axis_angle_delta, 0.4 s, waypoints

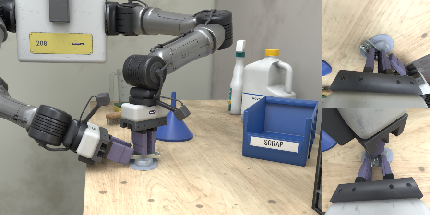R 564 219 26, -9 91 -39, 99 10 0, 26. L 559 261 37, 0 0 -100, 62 -78 0, 13. Camera 1316 222 277, -98 10 -19, 10 99 2

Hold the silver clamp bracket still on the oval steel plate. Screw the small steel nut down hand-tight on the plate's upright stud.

right position: 0.0 0.0 0.0; rotation: 0.15 -0.23 -0.96 0.1; gripper: 2.2
left position: -0.2 0.0 -0.6; rotation: 0.00 0.00 -1.00 33.2; gripper: 0.9
